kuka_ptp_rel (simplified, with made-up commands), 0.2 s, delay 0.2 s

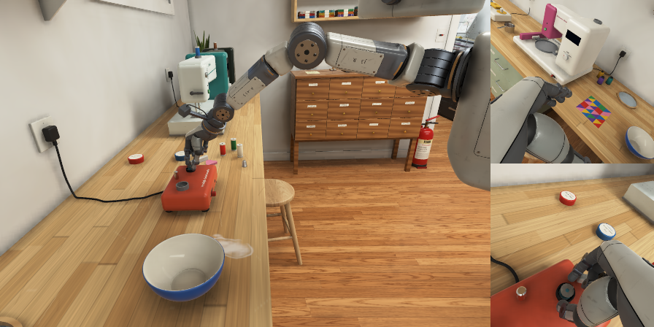R joints 116 46 144 59 -11 13 -112, 372 -699 85, 31 -5 -95, -18 -98 0, 17, tips 15 24 124, 15 69 125, 6 44 75, -10 40 66, -21 39 60. L joints 61 42 -19 127 65 -89 93, 445 79 376, 21 -79 -57, -97 -26 1, 96, tips 15 12 123, 21 -106 124, 4 -106 125, -13 -107 122, -28 -104 102. Torso joints 599. Camera 788 16 445, -61 -68 -42, -73 68 -4

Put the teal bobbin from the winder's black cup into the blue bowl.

R: GRIP(15.7)
R: SET_thumb({thumb_x -0.4, thumb_y 2.2, thumb_z -0.3})
R: SET_index({index_x 0.0, index_y -2.6, index_z 0.0})
